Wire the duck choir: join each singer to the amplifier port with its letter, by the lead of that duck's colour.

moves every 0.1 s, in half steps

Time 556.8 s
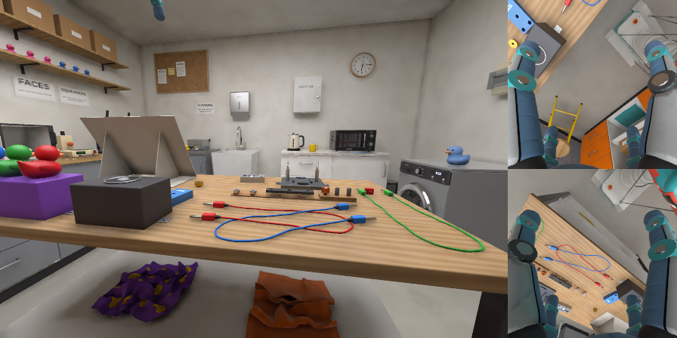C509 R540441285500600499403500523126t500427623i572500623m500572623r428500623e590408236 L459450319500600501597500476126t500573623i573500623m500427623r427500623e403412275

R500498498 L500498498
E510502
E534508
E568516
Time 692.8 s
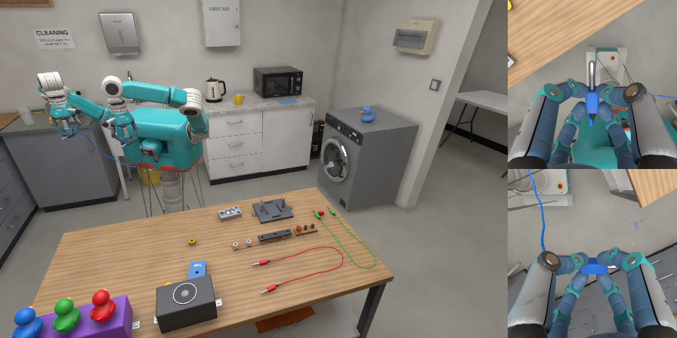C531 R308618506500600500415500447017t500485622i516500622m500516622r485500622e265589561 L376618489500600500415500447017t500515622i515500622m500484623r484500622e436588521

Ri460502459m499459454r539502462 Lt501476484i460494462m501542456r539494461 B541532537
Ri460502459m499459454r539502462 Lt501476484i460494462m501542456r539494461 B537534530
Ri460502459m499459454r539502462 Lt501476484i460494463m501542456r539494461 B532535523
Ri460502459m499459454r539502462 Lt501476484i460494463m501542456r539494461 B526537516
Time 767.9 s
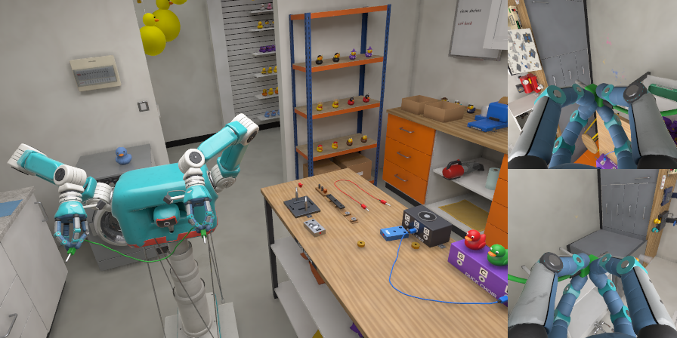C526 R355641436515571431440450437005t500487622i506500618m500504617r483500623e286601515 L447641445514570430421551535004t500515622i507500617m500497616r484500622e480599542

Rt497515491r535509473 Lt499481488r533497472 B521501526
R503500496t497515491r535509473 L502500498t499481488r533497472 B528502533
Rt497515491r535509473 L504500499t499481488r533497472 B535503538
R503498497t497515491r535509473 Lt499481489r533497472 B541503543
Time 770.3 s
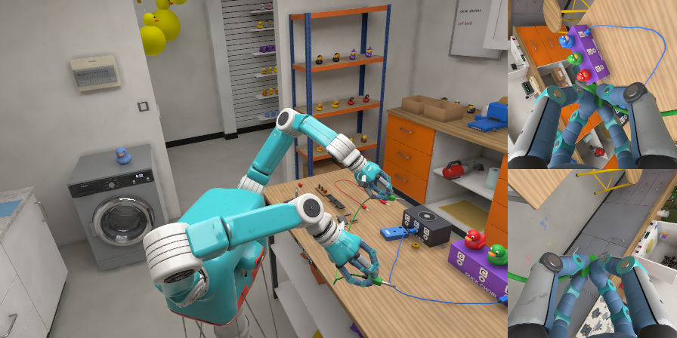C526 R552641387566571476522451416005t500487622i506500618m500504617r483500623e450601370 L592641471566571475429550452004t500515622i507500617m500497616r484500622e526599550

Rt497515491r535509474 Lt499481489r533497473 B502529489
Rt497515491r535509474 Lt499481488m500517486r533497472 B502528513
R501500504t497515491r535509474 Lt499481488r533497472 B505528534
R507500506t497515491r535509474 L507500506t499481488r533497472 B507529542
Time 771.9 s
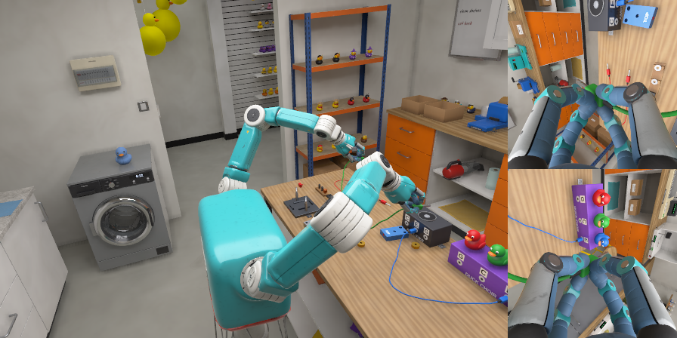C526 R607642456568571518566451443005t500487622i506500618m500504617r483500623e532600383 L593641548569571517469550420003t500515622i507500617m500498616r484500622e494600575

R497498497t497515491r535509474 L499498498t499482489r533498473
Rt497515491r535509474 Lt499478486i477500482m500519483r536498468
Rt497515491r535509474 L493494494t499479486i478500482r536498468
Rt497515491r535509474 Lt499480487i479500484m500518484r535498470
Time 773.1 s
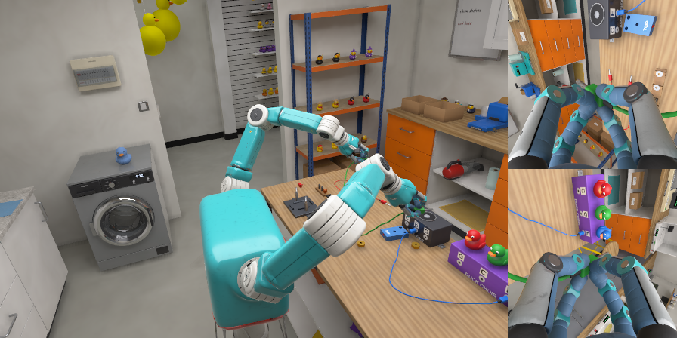C526 R606641450570570515563450440004t500487622i506500618m500504617r483500623e529601381 L596641542570570514465551421003t500515622i507500617m500498616r484500622e498599575

R503500505t497515491r535509474 L501500504t499482489r533498473
R502500509500498500500t497515491r535509474 L494498509500498500500t499482489r533498473
Rt497515491r535509474 L489494504t499482489r533498473
R493496496500500500500t497515491r535509474 L495494495500500500500t499482489r533498473
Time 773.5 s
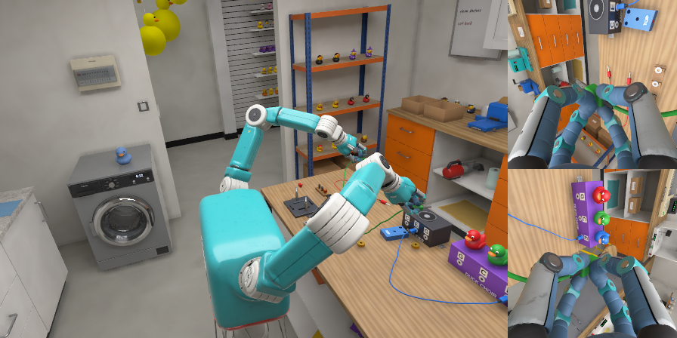C526 R606641453569570517565450442005t500487622i506500618m500504617r483500623e531601383 L594641545569570516467551420003t500515622i507500617m500498616r484500622e496599575

R500500492t497515491r535509474 L504498493500502500500t499482489r533498473
R501500494500502500500t497515491r535509474 L505500497t499482489r533498473
R497496497t497515491r535509474 Lt499482489r533498473
Rt497515491r535509474 L497496497t499482489r533498473
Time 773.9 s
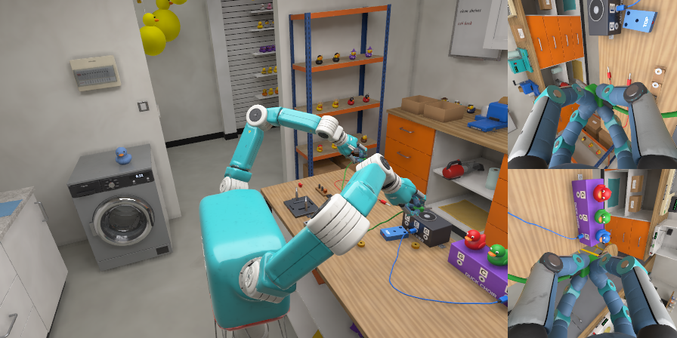C526 R606641452569571516564450442004t500487622i506500618m500504617r483500623e530601382 L594641545569570516467551420003t500515622i507500617m500498616r484500622e496600575

Rt497515491r535509474 Lt499482489r533498473
R498498498t497515491r535509474 Lr533498473
Rt497515491r535509474 L500498500r533498473
Rt497515491r535509474 Lr533498473
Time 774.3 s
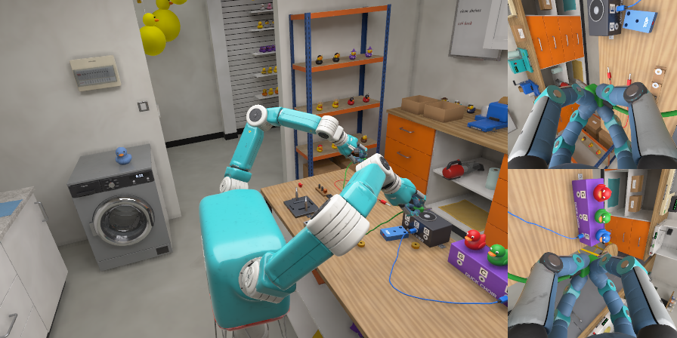C526 R606642452569571516564450442005t500487622i506500618m500504617r483500623e530601382 L595641544569570516467551420003t500515622i507500617m500498616r484500622e496600575

Rt497515491r535509474 Lr533498473
Rt497515491r535509474 Lr533498473
Rt497515491r535509474 Lr533498473
Rt497515491r535509474 Lr533498473
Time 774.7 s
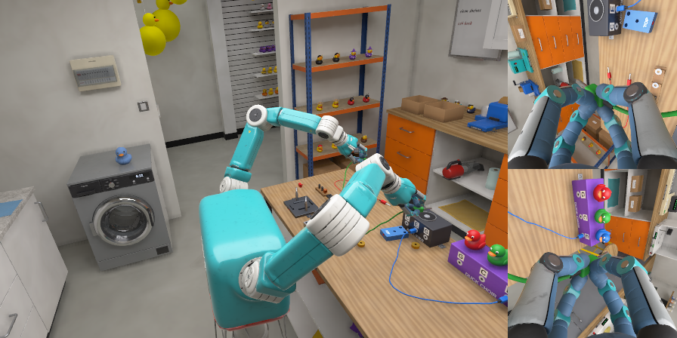C526 R606641452569571516564450442005t500487622i506500618m500504617r483500623e530601382 L595641544569570516467551420003t500515622i507500617m500498616r484500622e497600575

Rt497515491r535509474 Lr533498473
Rt497515491r535509474 L498496500r533498473
Rt497515491r535509474 Lr533498473
Rt497515491r535509474 Lr533498473
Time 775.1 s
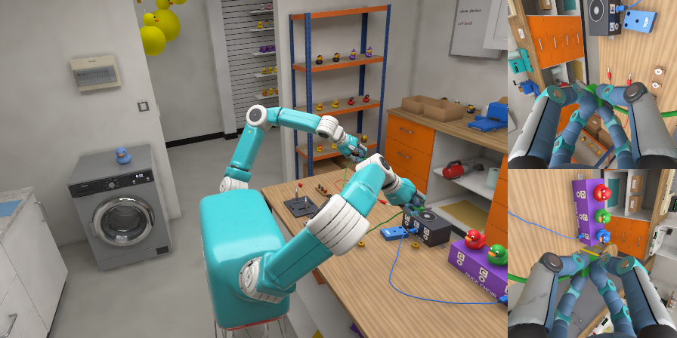C526 R606641452569571516564450442004t500487622i506500618m500504617r483500623e530601382 L595641544569570516467551420003t500515622i507500617m500498616r484500622e497600575

Rt497515491r535509474 Lr533498473
Rt497515491r535509474 Lr533498473
Rt497515491r535509474 Lr533498473
Rt497515491r535509474 Lr533498473
Rt497515491r535509474 Lr533498473
Rt497515491r535509474 Lr533498473
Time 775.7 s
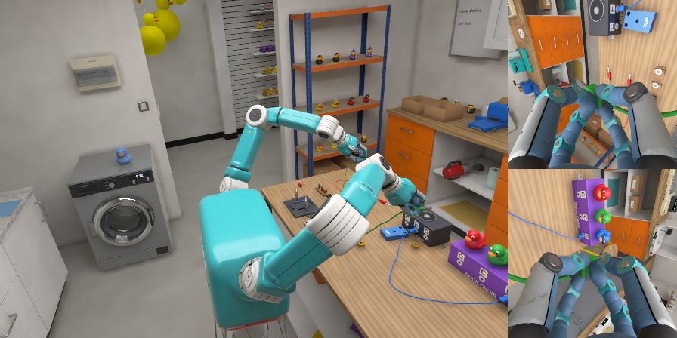C526 R606641452569571516564450442004t500487622i506500618m500504617r483500623e530601382 L595641544569570516467551420003t500515622i507500617m500498616r484500622e497600575

Rt497516491r535509474 Lr533498473
R500500500t497516491r535509474 L498500498r533498473
R513518499t497515490r535509474e519514496 L506520493r533498473
R528540496500498500500t497515491r534509475e534526495 L515544487500498500500r533498473
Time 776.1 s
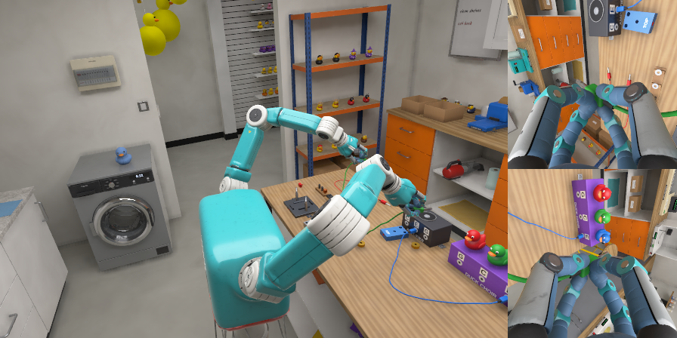C526 R607643452569570516564450442004t500487622i506500618m500504617r483500623e532602381 L595643544569570516467551420003t500515622i507500617m500498616r484500622e497600574

R545562492t497515491m500482486r534509475 L526564483500496500500r533498473
R553574493500496500500t497516490i478500482m500481484r535509473 L530576478500496500500r533498473
R555578494498494500500t497516490i477500482r536509473 L530580478500496500500r533498473
R555578494t497516490r536509473 L530582478500496500500r533498473e547518463
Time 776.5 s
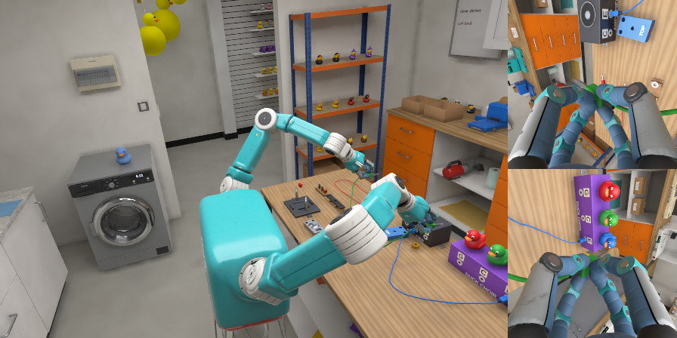C526 R618659451568571518566450444004t500487622i506500618m500504617r483500623e541608382 L601659540568571518469550419003t500515622i507500617m500498616r484500622e506603569

R555580492500496500500t497516490r536509472 L530584478500496498500r533498473
R553580491500494500500t497516490r536509472e542532515 L530584478500496498500r533498473
R553580493t497516490r536509472e544542512 L529584480500496500500r533498473e557542476
R550580495500496500500t497516490r536509472e550554507 L530584484498496500500r533498473e558554488
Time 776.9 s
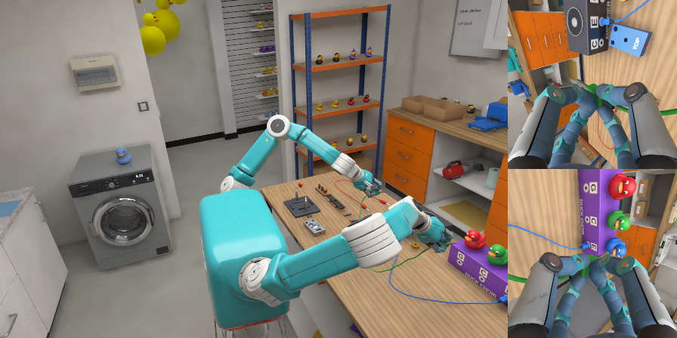C526 R630677450568571520568450446004t500487622i506500618m500504617r483500623e550616385 L608678535568571520472551418003t500515622i507500617m500498616r484500622e517609562

R548582498500496500500t497516490r536509472 L531586491498496500500r533498473
R545584502t497516490r536509472 L530584494r533498473
R538586504t497516490r536509472 L530584503r533498473
R535588508t497516490r536509472 L531584509r533498473e544566496
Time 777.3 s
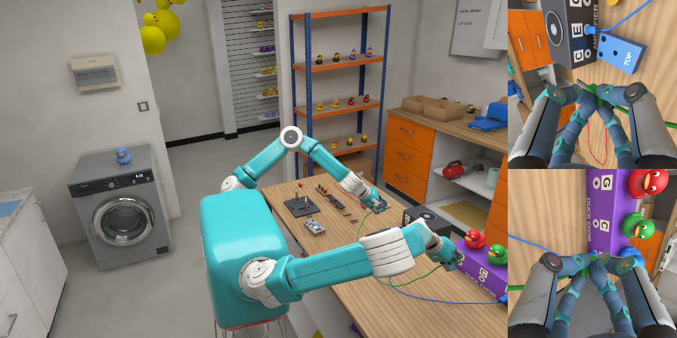C526 R640696450567571521569450447004t500487622i506500618m500504617r483500623e560627389 L615697534567571521473550417003t500515622i507500617m500498616r484500622e528622559

R535590510t497516491r536509472 L531584509r533498473e541574507
R533588509t497516491r536509472 L531580509r533498473e536572504
R530578511t497516491r536509472 L528572510r533498473
R530566511t497516490r536509472 L526562510r533498473
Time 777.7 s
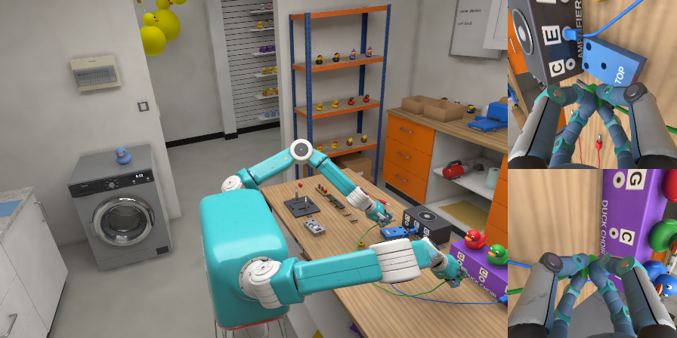C526 R648715452567571521569450447004t500487622i506500618m500504617r483500623e567640396 L622715536567571521473550417003t500515622i507500617m500498616r484500622e536637559

R529550508t497516490r536509473 L526546510r533498473
R526534510t497516490i478500482r535509473 L525534510r533498473
R517516506t497516491m500481485r535509474 L515516507r533498473
Rt497516490r535509473 L504502501r533498473
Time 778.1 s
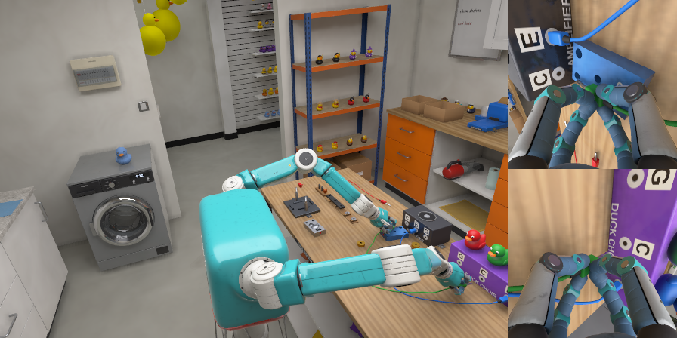C526 R653724454567571521569450447004t500487622i506500618m500504617r483500623e571648401 L628724538567571520473549417003t500515622i507500617m500498616r484500622e539645558

Rt497516490r535509473 L498496500r533498473
Rt497516490r535509473 Lr533498473
Rt497516490r535509473 Lr533498473
Rt497516491m500481484r536509473 Lr533498473
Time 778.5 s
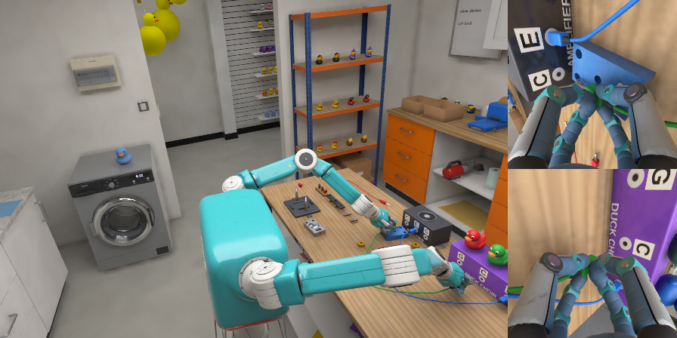C526 R653724454567571521569450447004t500487622i506500618m500504617r483500623e571649401 L628724538568571520473549417003t500515622i507500617m500498616r484500622e539645558

Rt497516491r536509473 Lr533498473
Rt497516490r536509472 Lr533498473
Rt497516490r535509473 Lr533498473
Rt497516491m500481485r535509474 Lr533498473
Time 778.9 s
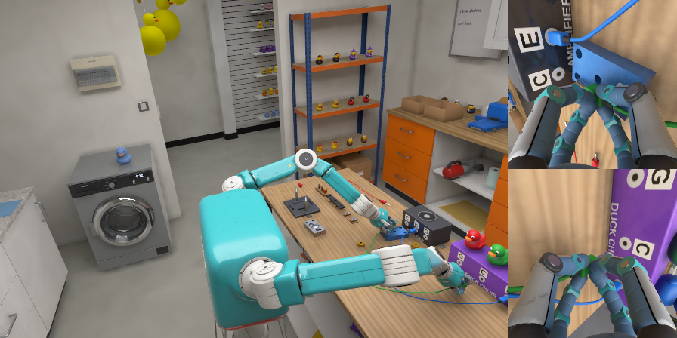C526 R653724454567571521569450447004t500487622i506500618m500504617r483500623e571648401 L628724538568571520473549417003t500515622i507500617m500498616r484500622e539645558

Rt497516491r535509474 Lr533498473
R504498501501498496500t497516490r535509473 L502496502501500496500r533498473
R521500505503492488500t497516491i478500483r535509474 L515498507498500483500r533498473e500518516
R533502507503488484500t497516491m500482485r535509474 L524502512492500472500r533498473e502532527
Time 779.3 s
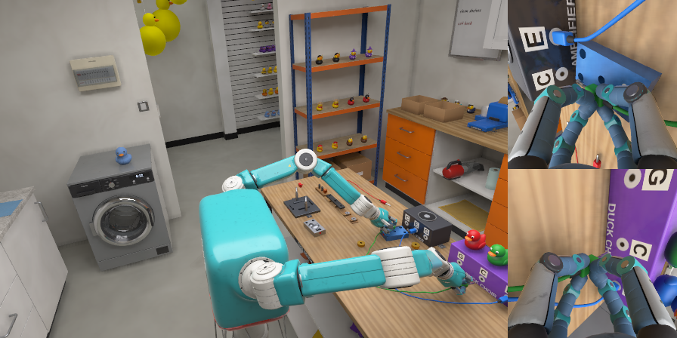C526 R656724454570568523568448448004t500487622i506500618m500504617r483500623e571650401 L629723538571567520476550417003t500515622i507500617m500498616r484500622e540647559

R533502509503490486500t497516491r535509474 L526502512492500472500r533499473e501532525
R525498508502494490500t497515491r535509474 L523498509495500478500r533499473e503528513
R518496504t497515491m500482486r534509475 L519496506r533499473e501520506
R514498503t497515491i479500484r534509475 L515498505r533499473e503514497
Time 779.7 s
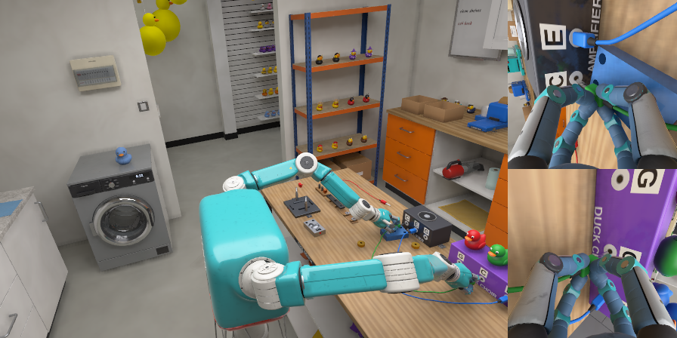C526 R662725456573563528567444451004t500487622i506500618m500504617r483500623e572655403 L635724540580557517483550415003t500515622i507500617m500498616r484500622e540653562

R513496505t497515491r534509475 L515496505r533499473
R511496505t497515491r534509475 L511496505r533499473
Rt497515491r534509475 L505496503r533499473
R500496500t497515491r534509475 Lr533499473
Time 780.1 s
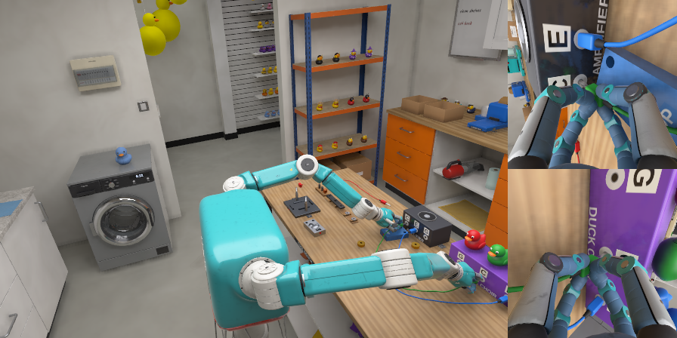C526 R664725457573563528567444451004t500487622i506500618m500504617r483500623e572656406 L638724541580557517483550415003t500515622i507500617m500498616r484500622e541654561

Rt497515491r534509475 Lr533499473
Rt497515491r534509475 Lr533499473
Rt497515491r534509475 L498498500r533499473
R502498500t497515491r534509475 L500498500r533499473
R508498502t497515491r534509475 L508496502r533499473
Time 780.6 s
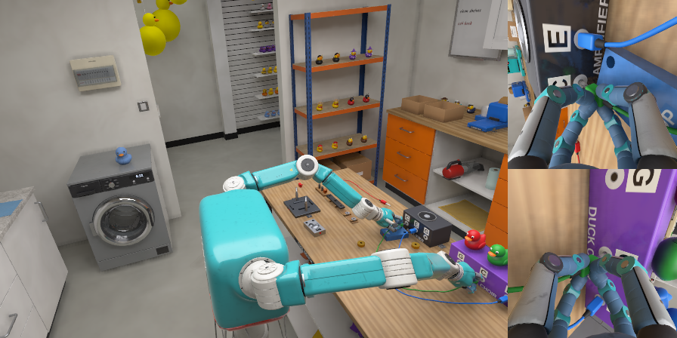C526 R665725457573562528567444451004t500487622i506500618m500504617r483500623e572656406 L638724541580557517483550415003t500515622i507500617m500498616r484500622e541655561

R515496505t497515491r534509475e504520511 L513496505r533499473
R519496506t497515491r534509475 L517496506t500481488i480500485m500517486r534499471
R521496505t497515491r534509475 L523496507t500478485i476500480m500520481r537499466
R523498507t497515490i478500483r534509474 L525498510t500475482i473500476m500523477r539499461
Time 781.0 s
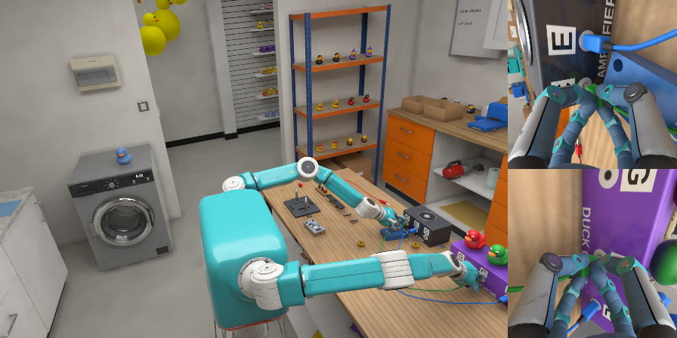C526 R668725458572563528567445451004t500487622i506500618m500504617r483500623e573660409 L641724542580557517483550415003t500514622i507500617m500498616r484500622e541657559

R525496508t497516491m500482485r535509474 L525496510t500473481i472500474m500525475r541499458
R531498509t497517490i477500481m500480483r537509471 L532498511m500525474r541499458
R533498509t500526482i474500477m500477480r539500470 L534498514t500472477r540500463
Rt500526481m500477479r539500469 L525498510
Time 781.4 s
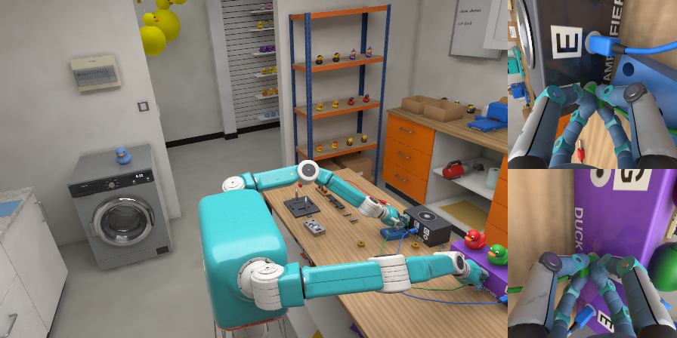C526 R671725459572564528568445451004t500487622i506500618m500504617r483500623e573665412 L644724543580557517483549415002t500514621i507500616m500498616r483500622e542659558

hold
Rt500525482m500478480
Rm500477479
hold
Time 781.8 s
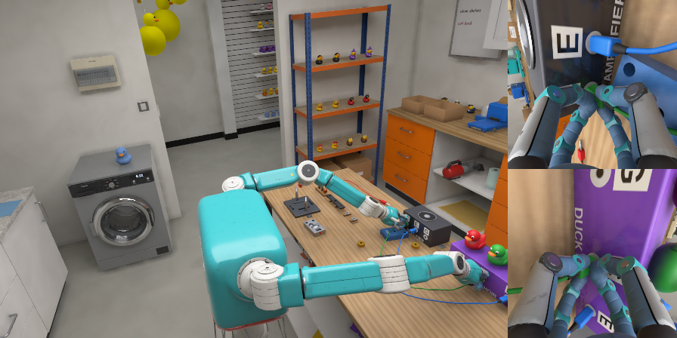C526 R671725459572564528568445451003t500487621i506500618m500504617r483500623e573666412 L644724543580557517483549415002t500514621i507500616m500498616r483500622e542660558

R510496502 L511498505
R504498501 L507498504
R500498498 L502498502
R497498497 L500498502
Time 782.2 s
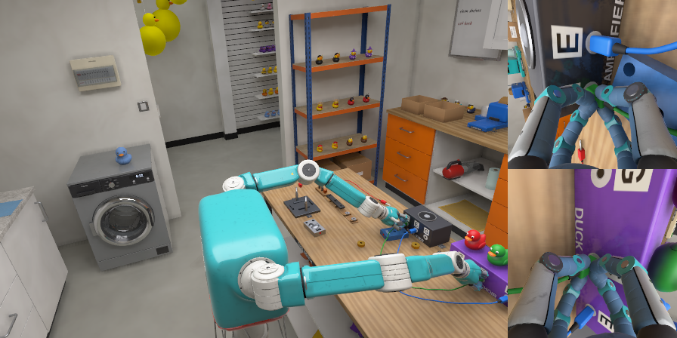C526 R670725459572563528567445451003t500488621i506500618m500504617r483500623e573663411 L644724543580557517483550415002t500513621i507500616m500498616r483500622e542659558

hold
hold
Rt500522485i476500480m500480482r536500473 Lt500474481i474500478m500523478r538500468
Rt500511494i488500492m500490493r519500491 Lt500487492i487500491m500512491r520500488
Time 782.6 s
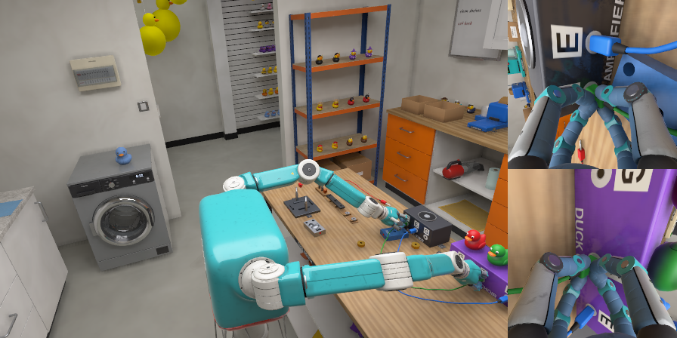C526 R670725459573563528567444451003t500488621i506500618m500504617r482500623e573662411 L644724543581557517483550415002t500513621i507500616m500498616r483500622e542659559

Rt500499500i500500501m500501500r500500501 Lt500501500i499500500m500499500r500500501
Rt500498500i502500500m500502500r499500500 Lt500502500i501500500m500498500r499500500
Rt500498500i502500500m500502500r498500500 Lt500503500i502500500m500497500r498500500
Rt500497499i503500499m500503500r497500499 Lt500503500i502500499m500496500r497500499
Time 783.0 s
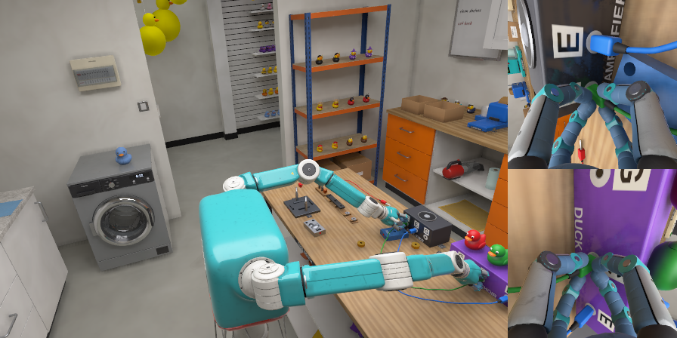C526 R670724459573562528567444451009t500485622i509500619m500507618r480500624e573662411 L644724543581557517483550415007t500517621i510500618m500496616r481500623e542659559

Rt500492500i510500501m500511502r493500499 Lt500506501i507500502m500488504r495500500
Rt500490501i512500503m500513504r493500499 L498498500t500508501i510500503m500485505r494500500
Rt500490501i512500503m500513504r496500500 Lt500508502i511500505m500485506r496500501
Rt500496501i508500503m500509503r499500500 Lt500504501i508500504m500489504
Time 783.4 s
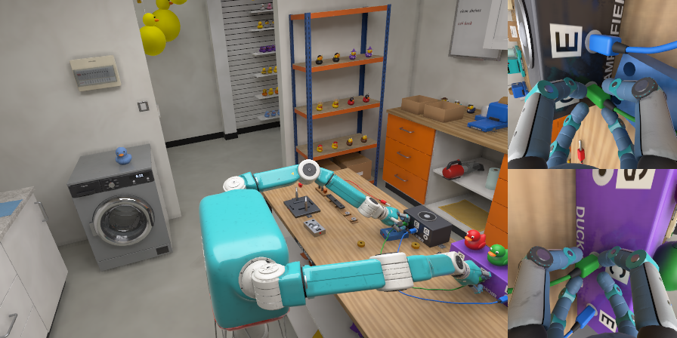C526 R670725459573563528567444451030t500475623i519500621m500518621r474500623e573663411 L644724543580557517483550415028t500524623i518500620m500483620r476500623e542659559

Rt500500501i505500502m500506502r501500501 Lt500500501i506500502m500493502
R490488498t500502500i503500501r501500500 L490490498t500499500i503500501m500496501
R479480493m500503501r501500500 L482484496
R474470490e496460472 L477478495
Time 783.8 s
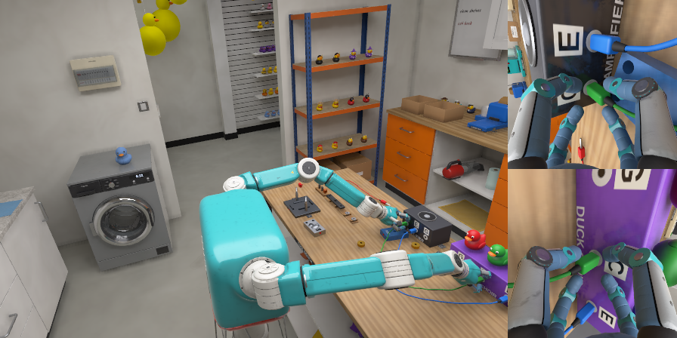C526 R669723458573563528567444451035t500475623i524500623m500524623r475500623e573659409 L642723543581557517483550415035t500525623i524500623m500477623r475500623e541656560

R473464492i501500500e495466468 L477474495
R470446489 L475462492i501500500
R460426487 L467448493m500499500
R446408492502502500500 L457428490e478428516
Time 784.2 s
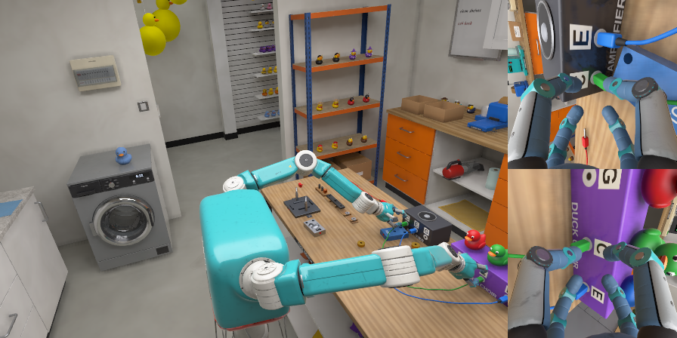C526 R662712456573562528567444451035t500476623i525500623m500524623r475500623e570648401 L637715542581557517483550415035t500525623i524500623m500476623r475500623e539648563

R432416501502504502500 L449426489500500502500
R423432516499506504500 L445430490501498504500
R416446526499510506500 L441436491500496508500
R413452534499512506500 L435440490502496511500
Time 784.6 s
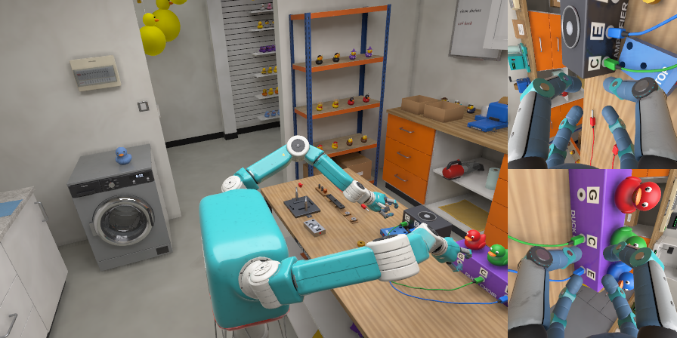C526 R647698458573564524566446448035t500476623i525500623m500524623r475500623e564634394 L625701540579559519483550415036t500525623i525500623m500475623r475500623e532632567

R408454535499512506500e475448509 L429442488501494513500
R408456535499512506500e474448517 L429446488503494513500
R410458537498512508500e475452519 L429448488503494513500e462442498
R412460536498512508500e477458521 L431452489503494513500e462448498
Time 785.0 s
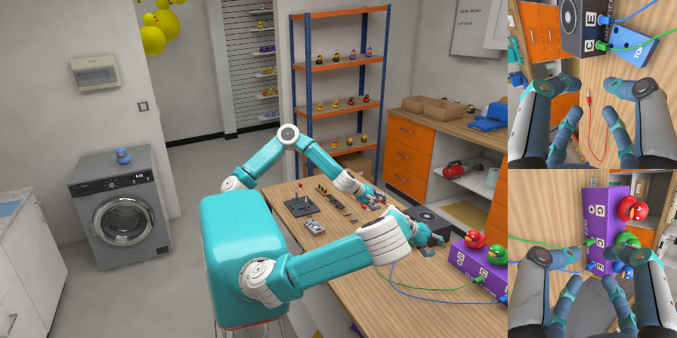C526 R627689466572568517563448442035t500476623i525500623m500524623r475500623e559623396 L610690538572565523482550415036t500525623i525500623m500475623r475500623e524619567

R417458533499510506500e476458523 L437454490501494513500e463456500
R430466528499508504500 L446462492502496511500
R446472521501508504500 L459470493503496507500
R469486511 L477484495501498504500
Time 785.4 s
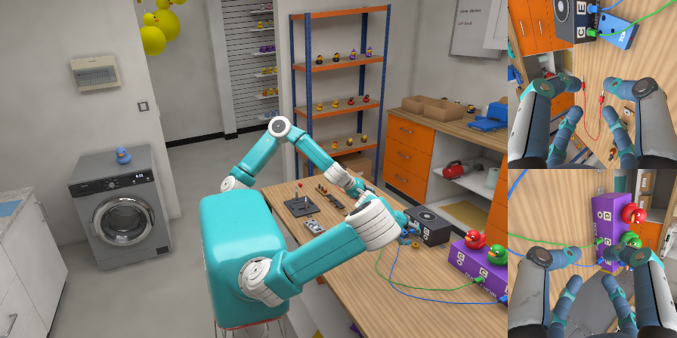C526 R612682471570570512561450438035t500476623i525500623m500524623r475500623e555616401 L598682536566570527481550416036t500525623i525500623m500475623r475500623e517611568

R489494504 L490492498
hold
L500496500
R498496500
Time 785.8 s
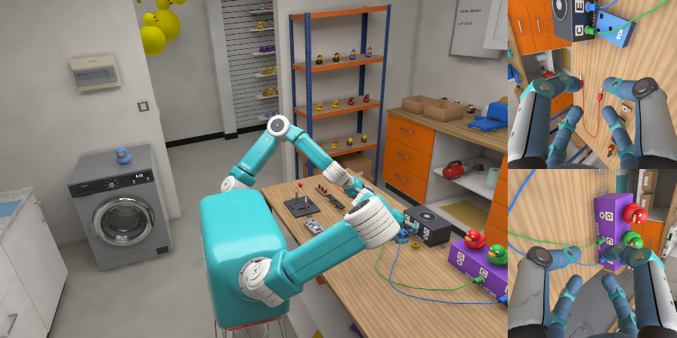C526 R611681472570571511561450438035t500476623i525500623m500524623r475500623e554615401 L597681536566571527481550415036t500525623i525500623m500475623r475500623e516611568

hold
hold
L498498498
hold
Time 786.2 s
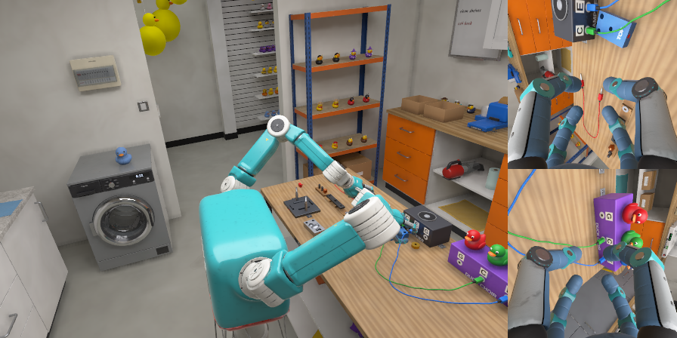C526 R611681472570571512561450438035t500476623i525500623m500524623r475500623e554615401 L597681536566571527481550415036t500525623i525500623m500475623r475500623e516611568

hold
hold
B499501501
B495501507
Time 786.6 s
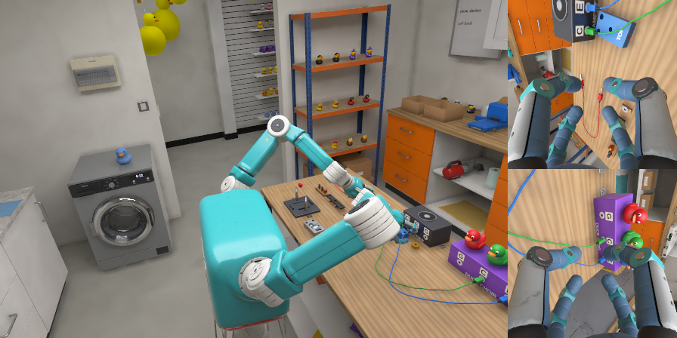C526 R611681472570571512561450438035t500476623i525500623m500524623r475500623e554615401 L597681536566571527481550415036t500525623i525500623m500475623r475500623e516611568

B488500519
B480500535
R494494501 L492494500 B472500549
R496494501 L494494500 B465500564
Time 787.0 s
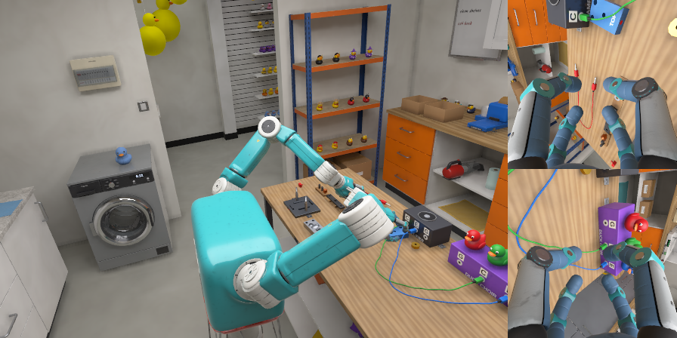C526 R603681477569571515564450441035t500476623i525500623m500524623r475500623e550615403 L586681540564571530485550414036t500525623i525500623m500475623r475500623e503611568

L497496503 B460500577
R497498503 B456501587
B452501595
L498498499500498500500 B449502601
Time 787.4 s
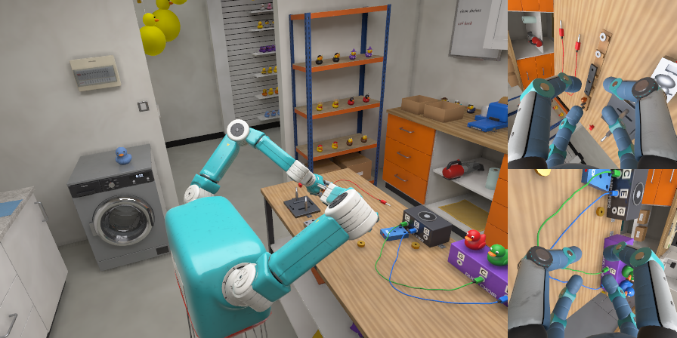C526 R583681494565571527573450454035t500476623i525500623m500524623r475500623e545615412 L555681553558571541501550413036t500525623i525500623m500475623r475500623e469611565

R498496499 B449503603
R500496500500498500500 B450505603
B452506603
B456508599
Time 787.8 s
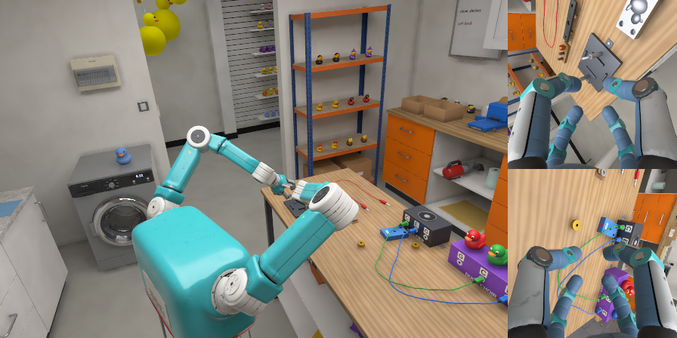C526 R556681511557571541582450471035t500476623i525500623m500524623r475500623e537615422 L516681562547571553521550416036t500525623i525500623m500475623r475500623e429611555

R498498499 B461510591
B467511583
R503500500 B474512574
B481514564
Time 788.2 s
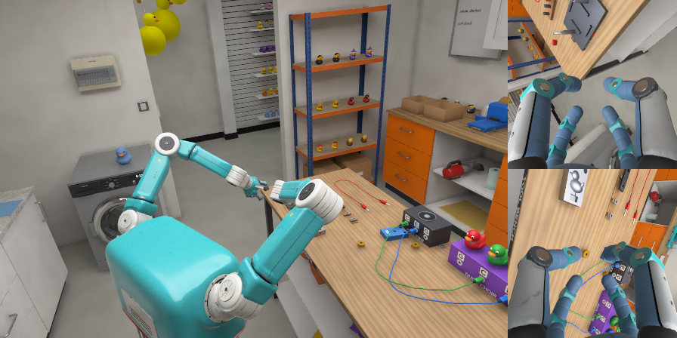C526 R535681519550571550585450485035t500476623i525500623m500524623r475500623e530615428 L487681563538570560534550420036t500525623i525500623m500475623r475500623e403611543

B488515552
L504498499 B496516540
R501498502 B504517530
R501500502 B513518522
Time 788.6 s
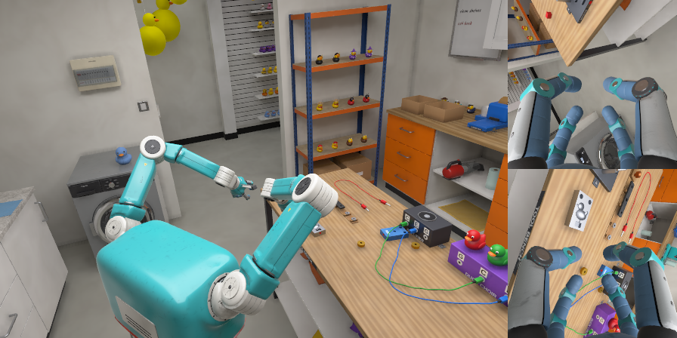C526 R524681529544571555587450494035t500476623i525500623m500524623r475500623e530615438 L472681567531570564542550424036t500525623i525500623m500475623r475500623e391611538

R503500500500502500500 B522518516
L504500502500502500500 B530519514
B536519523
B543520532
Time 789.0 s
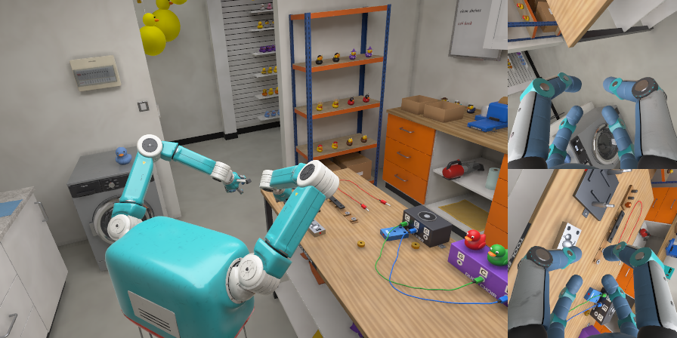C526 R520681550538571560587450504035t500476623i525500623m500524623r475500623e536615461 L464681583524570567550550429036t500525623i525500623m500475623r475500623e386611544

B549521540
L498500501 B555522547
B558523553
L498498501 B562525556
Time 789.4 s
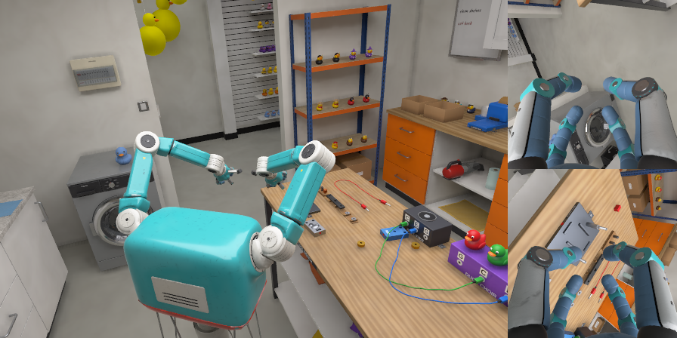C526 R510681587526571566584450520035t500476623i525500623m500524623r475500623e542615503 L447681608511570570563550440036t500525623i525500623m500475623r475500623e379611555

R498498501 B564527557
B564528559
B563530558
B562532555
